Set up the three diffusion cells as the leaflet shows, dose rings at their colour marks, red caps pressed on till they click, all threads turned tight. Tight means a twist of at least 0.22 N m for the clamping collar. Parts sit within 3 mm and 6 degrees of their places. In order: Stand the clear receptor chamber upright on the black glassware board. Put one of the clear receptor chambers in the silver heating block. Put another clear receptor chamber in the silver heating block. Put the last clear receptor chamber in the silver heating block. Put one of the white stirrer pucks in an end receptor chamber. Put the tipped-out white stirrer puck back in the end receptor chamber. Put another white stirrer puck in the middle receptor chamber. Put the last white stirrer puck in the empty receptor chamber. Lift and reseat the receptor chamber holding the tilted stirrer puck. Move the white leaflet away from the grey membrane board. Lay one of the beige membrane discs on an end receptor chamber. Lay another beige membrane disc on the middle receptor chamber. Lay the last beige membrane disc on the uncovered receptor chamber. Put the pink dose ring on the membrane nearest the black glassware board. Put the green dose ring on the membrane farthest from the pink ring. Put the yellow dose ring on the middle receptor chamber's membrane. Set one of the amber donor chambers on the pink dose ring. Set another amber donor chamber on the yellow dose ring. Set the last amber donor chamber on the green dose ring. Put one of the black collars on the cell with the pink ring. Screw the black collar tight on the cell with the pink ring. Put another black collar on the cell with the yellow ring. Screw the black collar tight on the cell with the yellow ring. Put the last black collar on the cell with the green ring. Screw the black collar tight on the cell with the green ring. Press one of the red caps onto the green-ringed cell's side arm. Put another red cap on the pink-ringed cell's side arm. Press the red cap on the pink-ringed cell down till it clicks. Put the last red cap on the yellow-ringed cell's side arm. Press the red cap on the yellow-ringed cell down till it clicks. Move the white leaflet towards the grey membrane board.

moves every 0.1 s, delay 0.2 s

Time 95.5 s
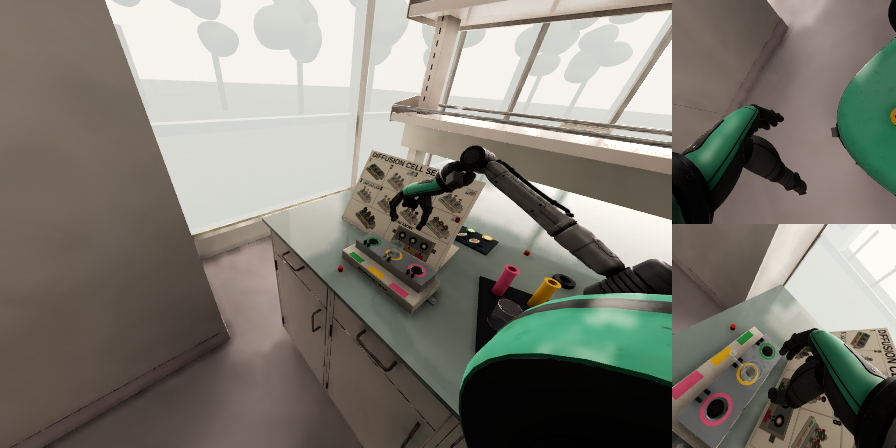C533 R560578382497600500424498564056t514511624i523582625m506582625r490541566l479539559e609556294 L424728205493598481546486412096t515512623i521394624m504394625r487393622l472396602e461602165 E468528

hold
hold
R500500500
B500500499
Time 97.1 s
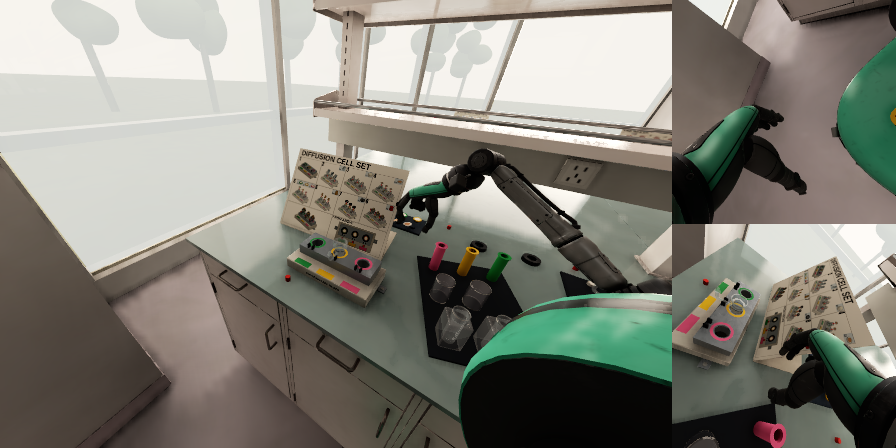C533 R562578380498600500427498568056t514511624i523582625m506582625r490541566l479539559e609559292 L424728205493598480546486412096t515512623i521394624m504394625r487393622l472396602e461602165 E468528

R500500500 B510504459
B514505445
B515506437
B515505435
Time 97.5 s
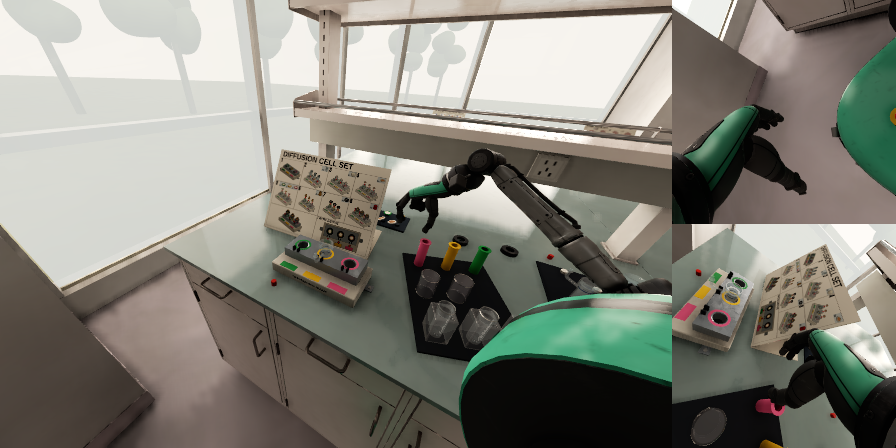C533 R562578380498600500427498568056t514511624i523582625m506582625r490541566l479539559e609559292 L424728205493598481546486412096t515512623i521394624m504394625r487393622l472396602e461602166 E468528

B514505440
B512504451
B508503467
B504501484
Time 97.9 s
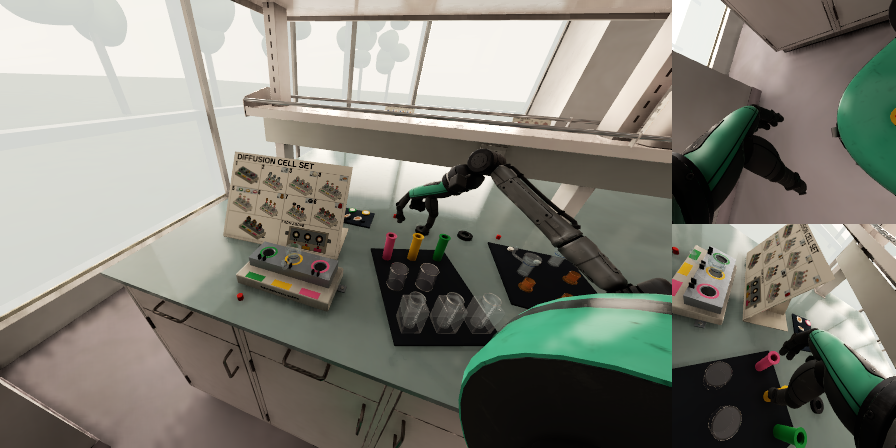C533 R562578380498600500427498568056t514511624i523582625m506582625r490541566l479539559e609559292 L424728205493598481546486412096t515512623i521394624m504394625r487393622l472396602e461602165 E468528

B503502486
B507503473
B512505455
B515506443
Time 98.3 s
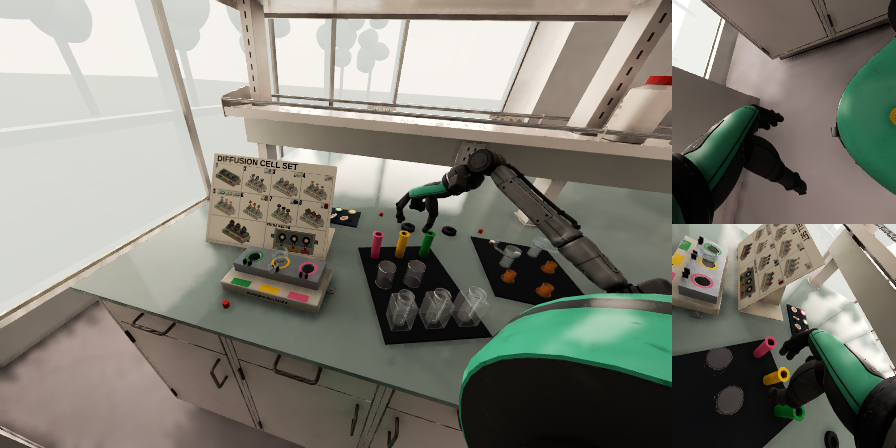C533 R562578381498600500427498568056t514511624i523582625m506582625r490541566l479539559e608559293 L423728205492598481546486412096t515512623i521394624m504394625r487393622l472396602e460602166 E468528

B516507436
B516506437
B514505445
B511504458
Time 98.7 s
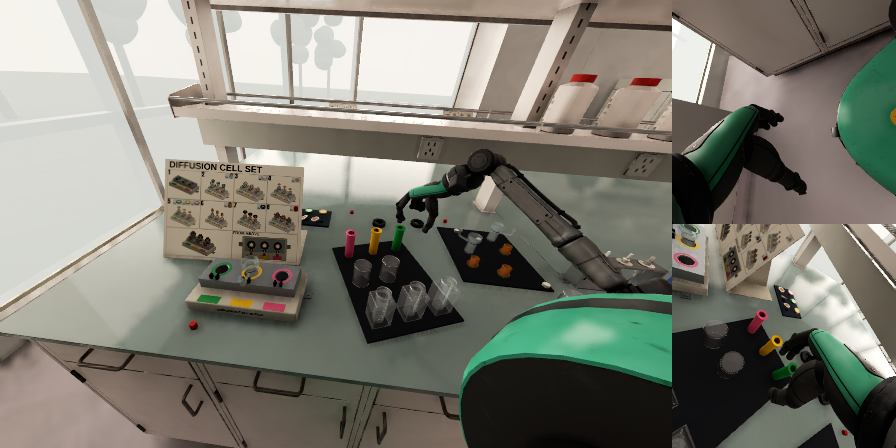C533 R562578380498600500427499568056t514511624i523582625m506582625r490541566l479539559e608559294 L424728205493598481546486412096t515512623i521394624m504394625r487393622l472396602e463602164 E468528

B506503476
hold
hold
hold
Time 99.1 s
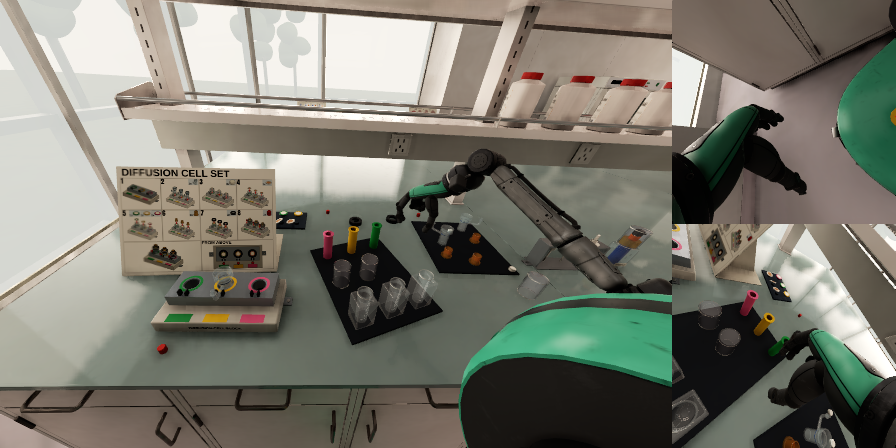C533 R562578380498600500427499568056t514511624i523582625m506582625r490541566l479539559e609559292 L424728204493598480546486412096t515512623i521394624m504394625r487393622l472396602e461602165 E468528

hold
hold
R505504504500504500500
R512508508500509500500
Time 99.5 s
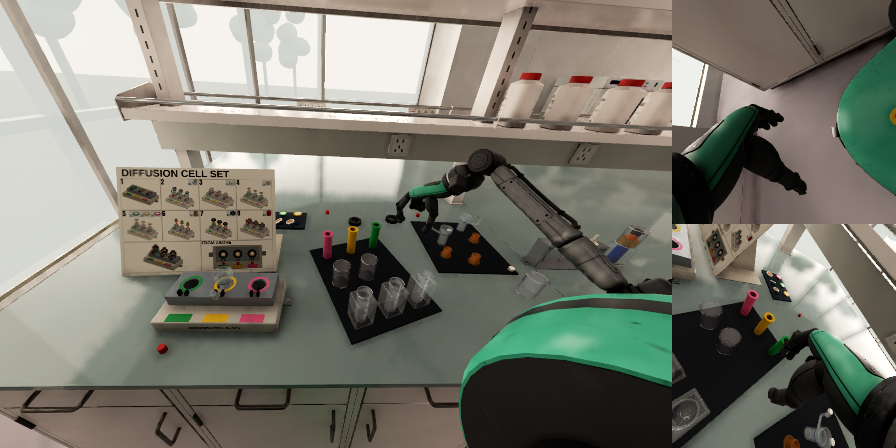C533 R562578380498600500427498568056t514511624i523582625m506582625r490541566l479539559e609559292 L424728205493598481546486412096t515512623i521394624m504394625r487393622l472396602e461602165 E468528

R519513511500514500500
R523517512500517499500
R525520512500519499500
R526519513500519499500
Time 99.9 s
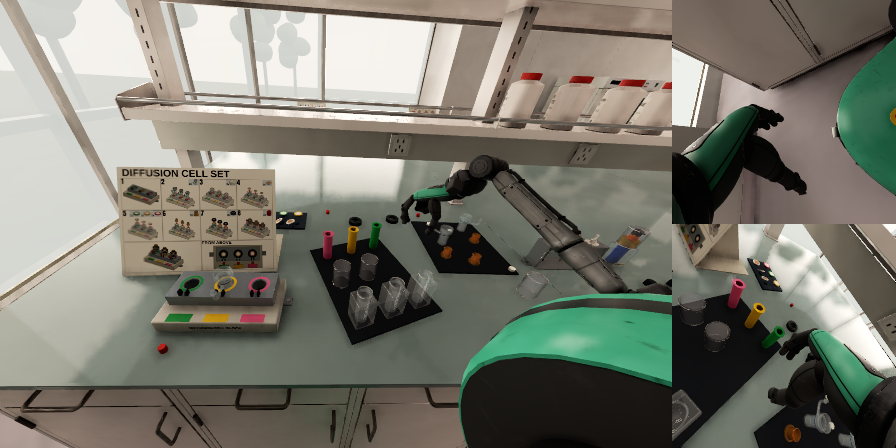C533 R569583385498600500440499580056t514511624i523582625m506582625r490541566l479539559e609561291 L424728205493598481546486412096t515512623i521394624m504394625r487393622l472396602e461602166 E468528

R526517514500518500500
R526515515500518500500
R526512516500519499500
R527509518500519499500
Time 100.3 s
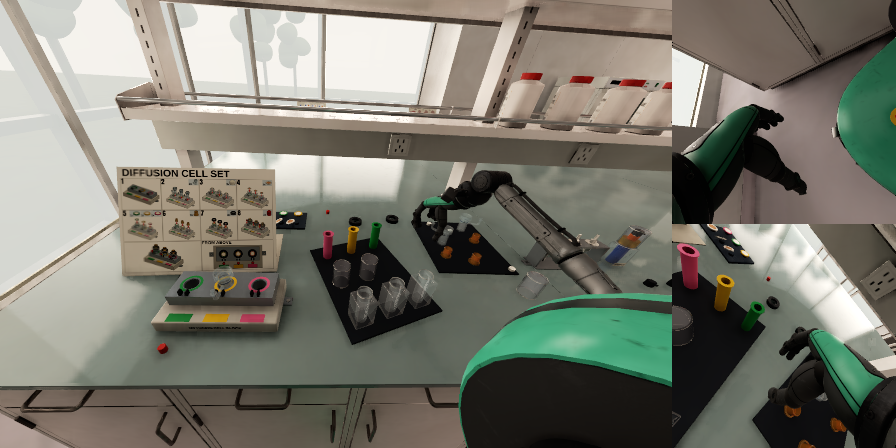C533 R580590390498600500464499593056t514511624i523582625m506582625r490541566l479539559e609563289 L424728205493598481546486412096t515512623i521394624m504394625r487393622l472396602e461602166 E468528

R527505520501518499500
R526503521500518499500e500484510
R525500523500518499500e500478513
R524498523500518499500
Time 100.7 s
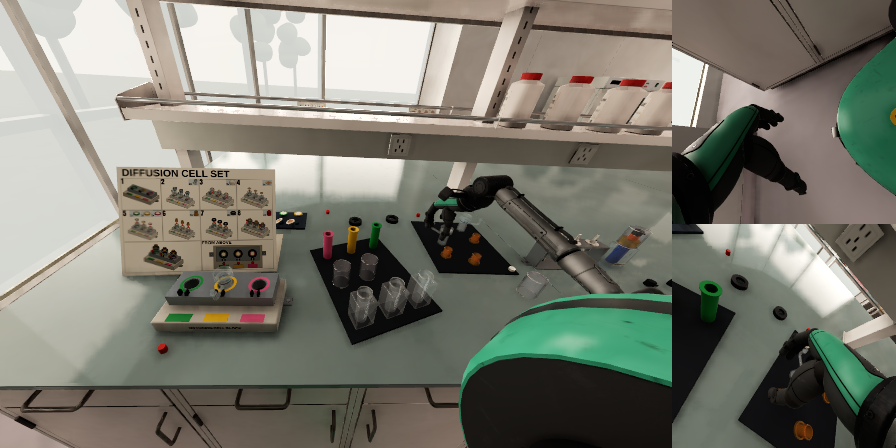C533 R591593398499600500489500599056t514511624i523582625m506582625r490541566l479539559e609560292 L424728205493598481546486412096t515512623i521394624m504394625r487393622l472396602e461602166 E468528

R521498522500517499500
R519497521500516499500
R520497520501516499500
R520498520501517499500
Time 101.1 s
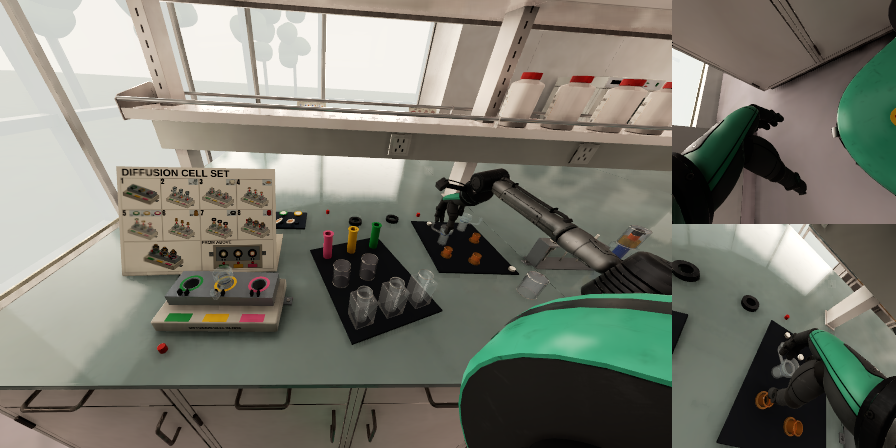C533 R600592407500600499514501599056t514511624i523582625m506582625r490541566l479539559e607549299 L424728205493598481546486412096t515512623i521394624m504394625r487393622l472396602e461602165 E468528

R515501517500516500500
R509503513500513500500
R505504507500509499500
R502503503500505499500
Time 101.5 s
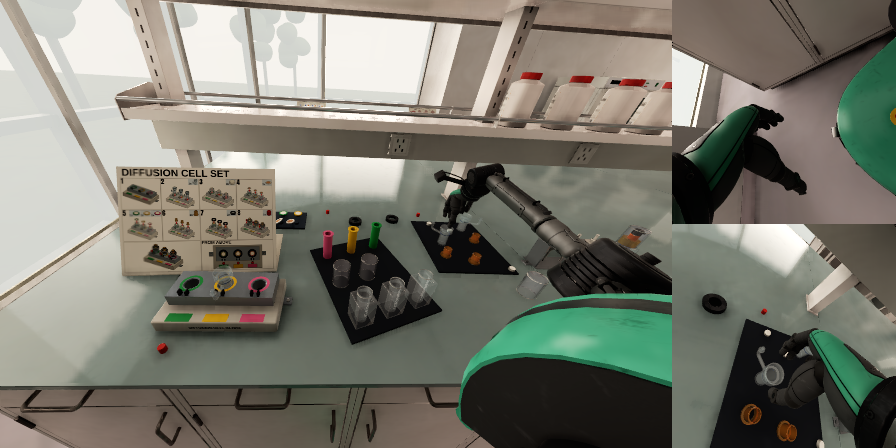C533 R607593413499600500536501593056t514511624i523582625m506582625r490541566l479539559e600553306 L424728205493598481546486412096t515512623i521394624m504394625r487393622l472396602e461602165 E468528

hold
hold
hold
hold
hold
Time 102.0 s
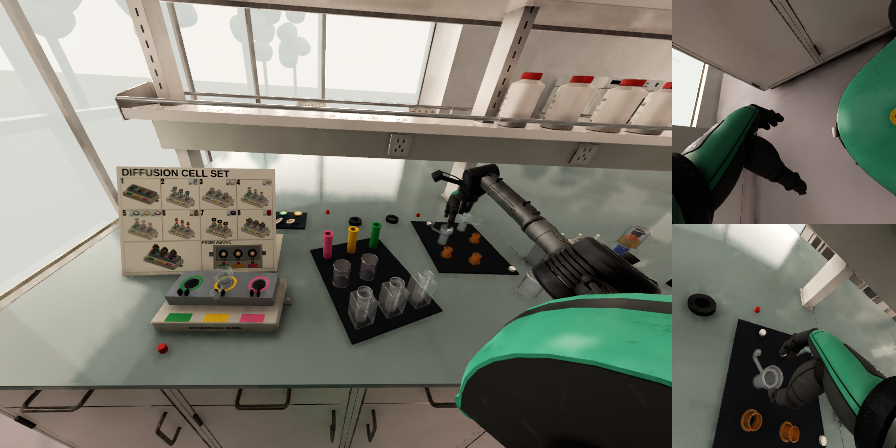C533 R608594414500600500540500592056t514511624i523582625m506582625r490541566l479539559e598554307 L424728205493598481546486412096t515512623i521394624m504394625r487393622l472396602e461602165 E468528

hold
hold
hold
R501500500
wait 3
R501504498
R502509496
R503513496
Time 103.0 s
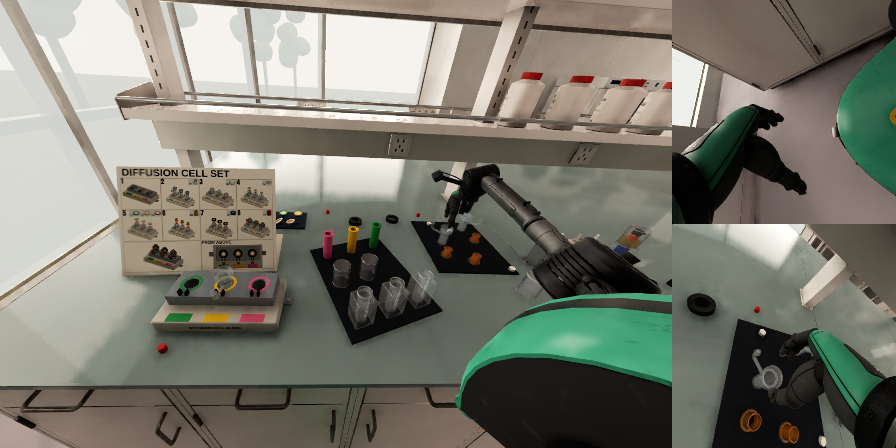C533 R608594414500600500540500592056t514511624i523582625m506582625r490541566l479539559e598554307 L424728205493598481546486412096t515512623i521394624m504394625r487393622l472396602e461602165 E468528

R502515497
R501513499
R500510500
R500506500
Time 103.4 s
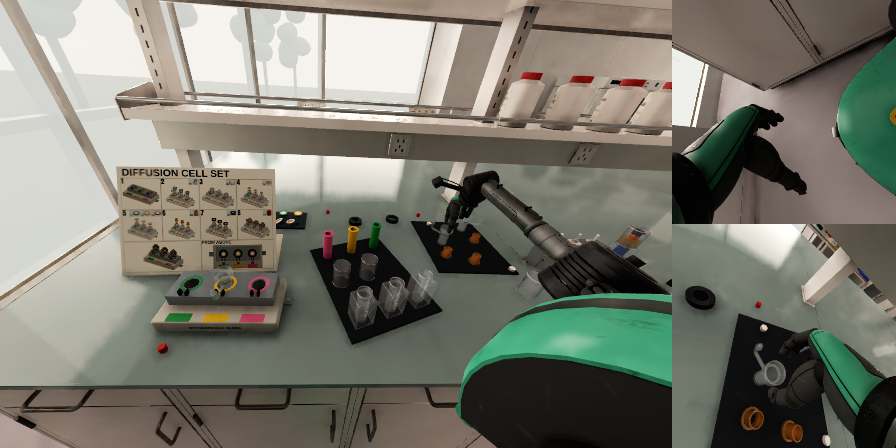C533 R609598413500600500540500592056t514511624i523582625m506582625r490541566l479539559e600554306 L424728205493598481546486412096t515512623i521394624m504394625r487393622l472396602e461602165 E468528

R500503500
R500501500
hold
hold
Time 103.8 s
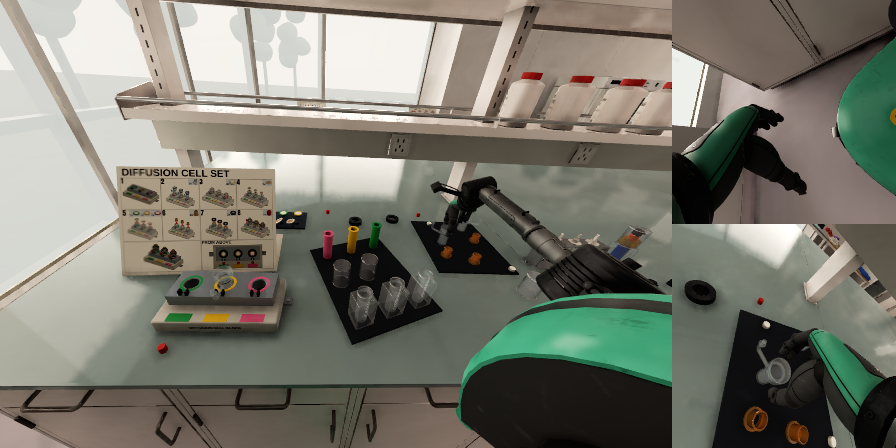C533 R609602413500600500540500592056t514511624i523582625m506582625r490541566l479539559e599556305 L424728205493598481546486412096t515512623i521394624m504394625r487393622l472396602e461602165 E468528

hold
Rt501506500i500495500m500495501
Rt501511500i500489500m500489501
Rt500512500i500488500m500488500
Rt500501500i500499500m500499500
Rt500504499i500499499m500499499l500501500
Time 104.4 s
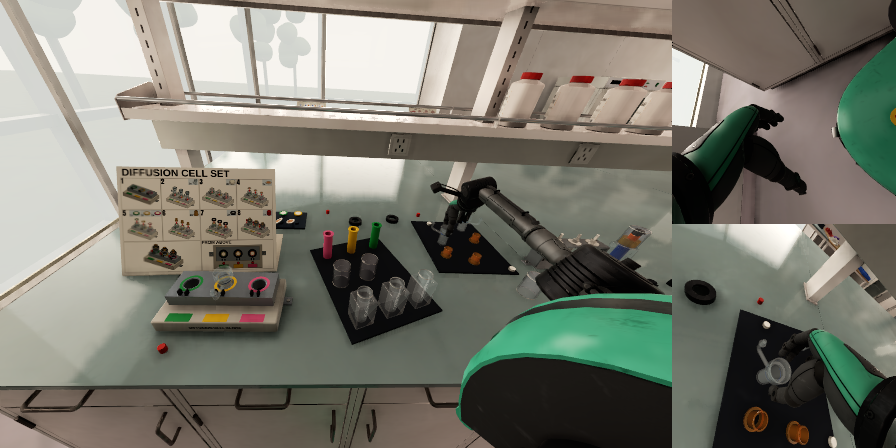C533 R609602413500600500540500592045t515517624i523577625m506577626r490541566l479539559e599556305 L424728205493598481546486412096t515512623i521394624m504394625r487393622l472396602e461602165 E468528

Rt501511498i500495499m500497498r500500497l501501498
Rt501516497i499492499m500493498
Rr500500497l501500497
R500496500t502516496i499489498m500492498r500500497
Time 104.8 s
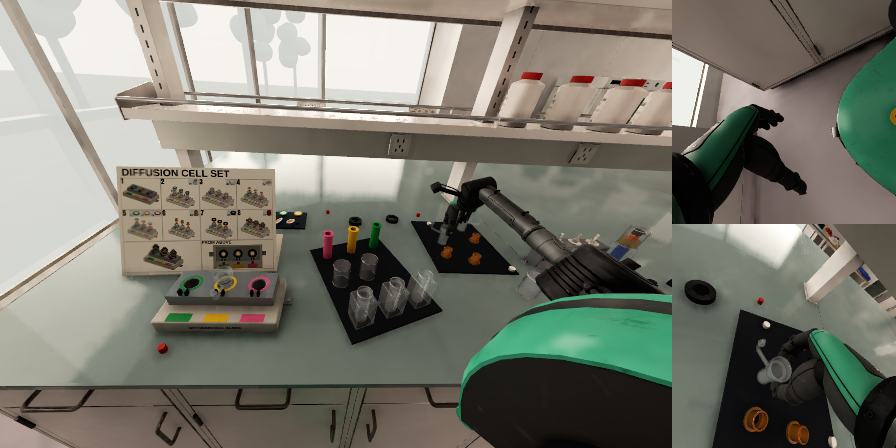C533 R609602413500600500540500592036t515522624i524573625m506572625r490541564l479539558e599556305 L424728205493598481546486412096t515512623i521394624m504394625r487393622l472396602e461602165 E468528

R500491500l500500498
R499485500501498500500r500500497l500500498
R497483499501493500500l500501498
R490480498500487500500r500501497l500501498
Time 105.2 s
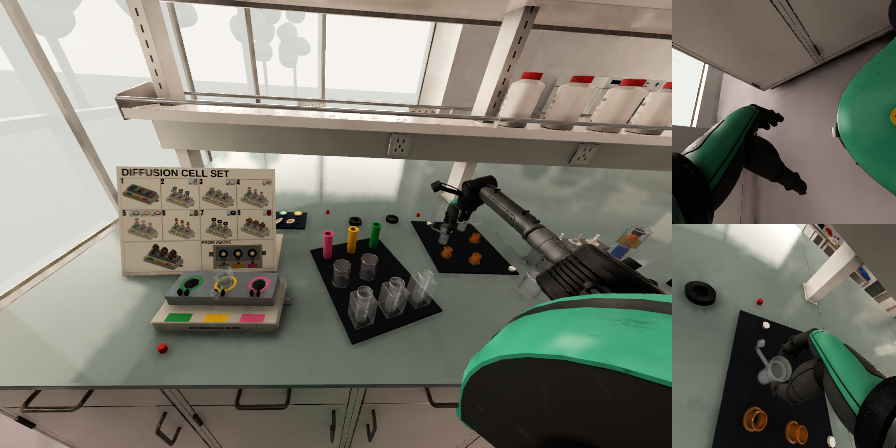C533 R609600413500600500539500592035t515522624i524573625m507571625r490541561l479539555e600555305 L424728205493598481546486412096t515512623i521394624m504394625r487393622l472396602e461602165 E468528

R481475498500483500500
R471472496500481500500r500501498l500501498
R463473494500479500500
R456475491500479500500e504492498
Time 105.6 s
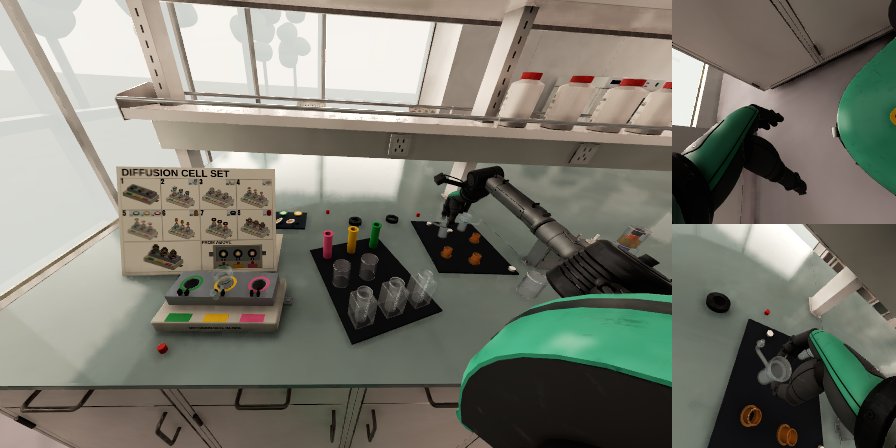C533 R605592413500600500524499597035t515522624i524573625m507571625r490541558l479540553e601552304 L424728205493598481546486412096t515512623i521394624m504394625r487393622l472396602e461602165 E468528

R452476489500479500500r499501499l500501499e503493499
R449479486499480500500e501495500
R448482483499480501500e500498501
R449483481500479501500
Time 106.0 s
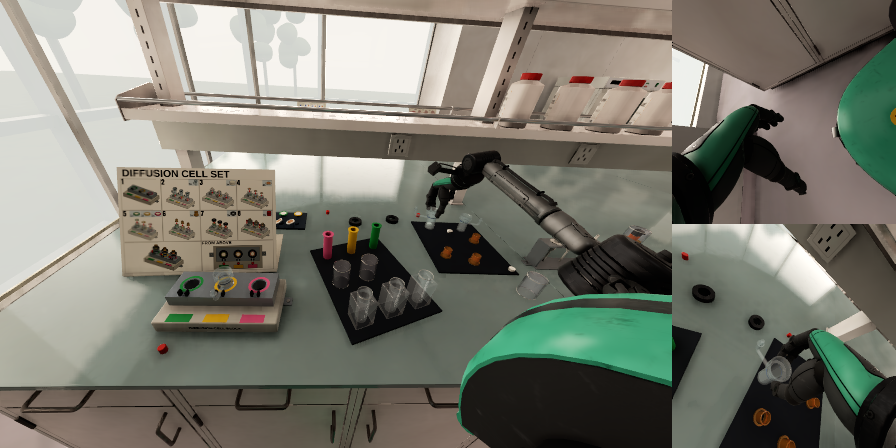C533 R585581409501600501491499600035t515522624i524573625m507571625r490542556l478542551e603549304 L424728205493598481546486412096t515512623i521394624m504394625r487393622l472396602e461602166 E468528

R450486478500479501500
R452488476500479501500
R455492474499479501500
R459494474499480501500
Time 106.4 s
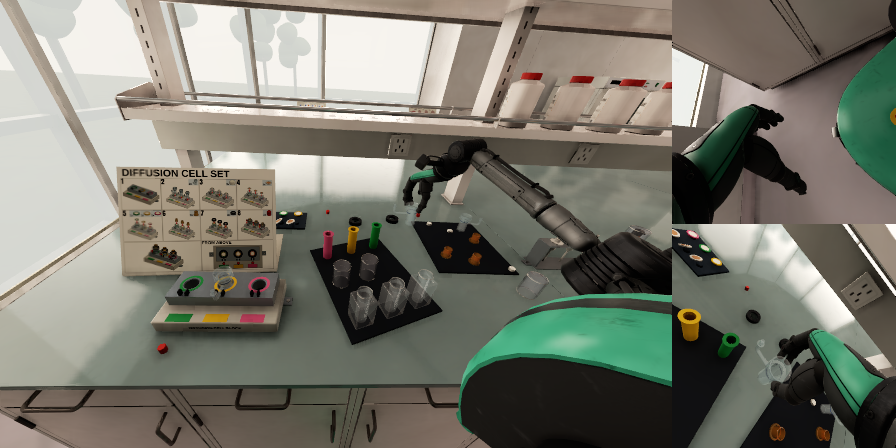C533 R564574401501600501463500593035t515522624i524573625m507571625r489542556l478542551e604549303 L424728205493598481546486412096t515512623i521394624m504394625r487393622l472396602e461602166 E468528

R463496473499480501500
R467497473500479500500
R471498474500479500500
R475498476500480501500
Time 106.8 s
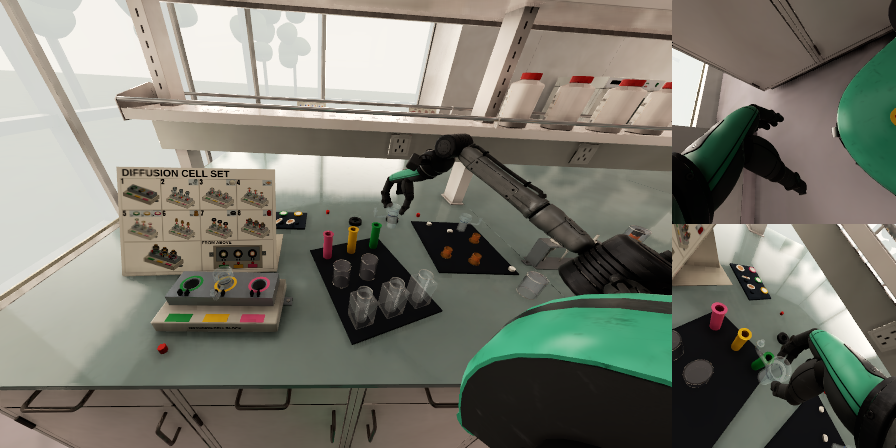C533 R548572390501600500437500578035t515522624i524573625m507571625r490542556l478542551e603550303 L424728205493598481546486412096t515512623i521394624m504394625r487393622l472396602e461602165 E468528

R478498479499480501500
R482498483499482501500
R487497489499485500500
R492498494500491500500
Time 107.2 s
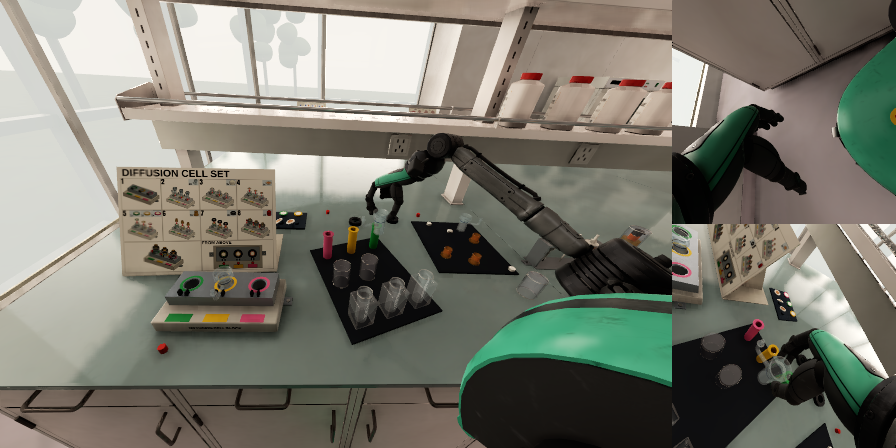C533 R537572381501600501418500557035t515522624i524573625m507571625r490542556l478542551e602552304 L424728205493598481546486412096t515512623i521394624m504394625r487393622l472396602e461602166 E468528

R496499498500496500500
hold
hold
hold
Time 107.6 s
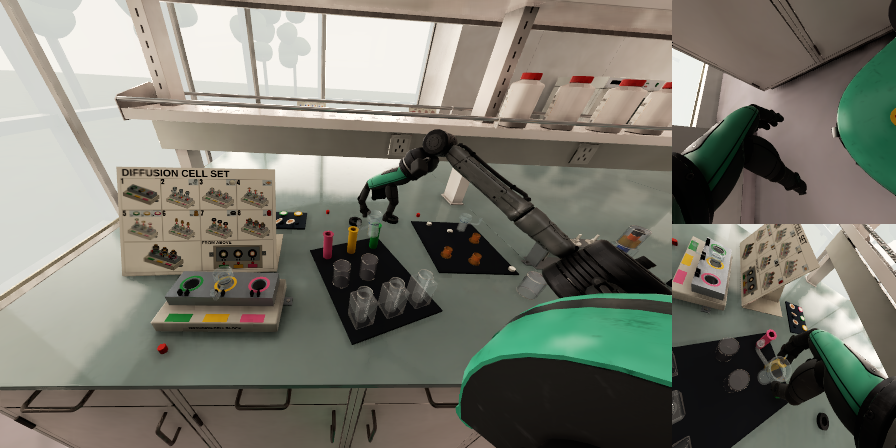C533 R534571379501600501412500547035t515522624i524573625m507571625r489542556l478542551e600553305 L424728205493598481546486412096t515512623i521394624m504394625r487393622l472396602e461602166 E468528

B498499504
B495499509
B495499509
B497500509
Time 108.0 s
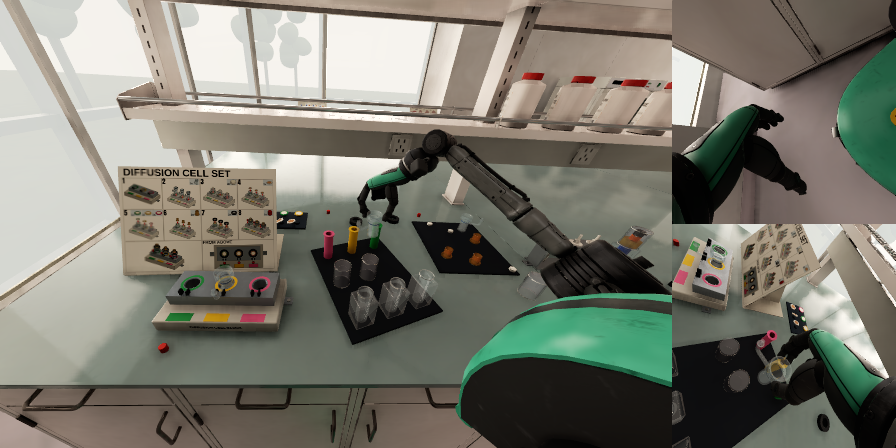C533 R534571379501600500412500547035t515522624i524573625m507571625r490542556l478542551e600553305 L424728204493598480546486412096t515512623i521394624m504394625r487393622l472396602e461602165 E468528

R500499500 B498499518
B496499531
B496499534
B497499523
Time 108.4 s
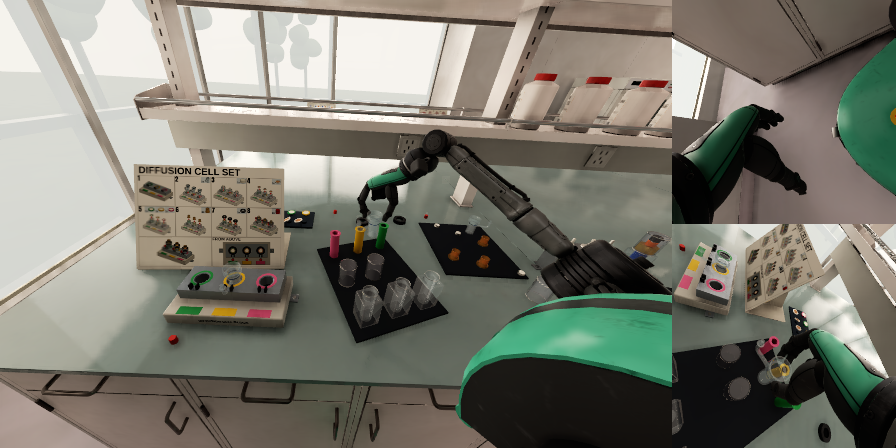C533 R534571379500600500412500547035t515522624i524573625m507571625r489542556l478542551e600553305 L424728204493598480546486412096t515512623i521394624m504394625r487393622l472396602e461602165 E468528

B499499515
B498500522
B498500538
B497499548
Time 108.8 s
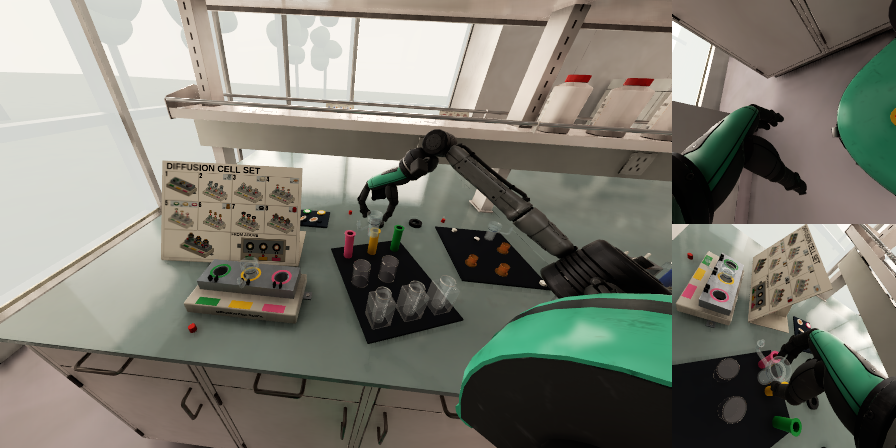C533 R534571379500600501412500547035t515522624i524573625m507571625r489542556l478542551e600553305 L424728205493598481546486412096t515512623i521394624m504394625r487393622l472396602e460602166 E468528

B497499546
B497500534
Rt503516497 B499500518
B499500517
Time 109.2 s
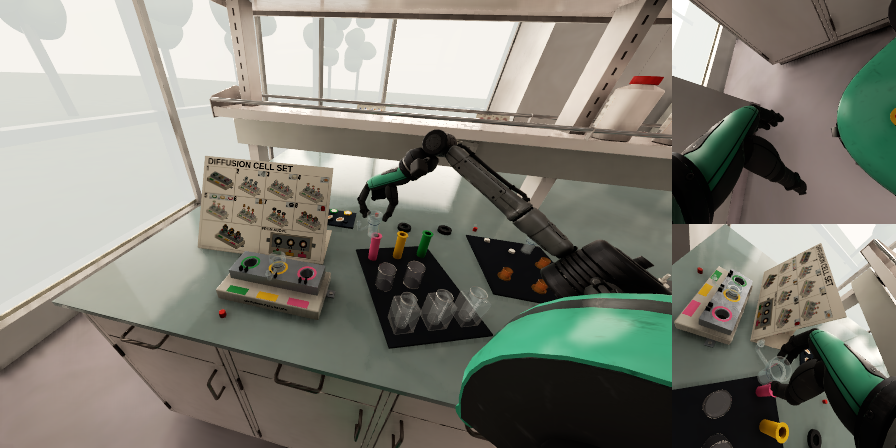C533 R534571379501600500412500547035t515522624i524573625m507571625r489542556l478542551e600553305 L424728205493598481546486412096t515512623i521394624m504394625r487393622l472396602e461602166 E468528

B499500531
B498500548
B497499557
B497500557
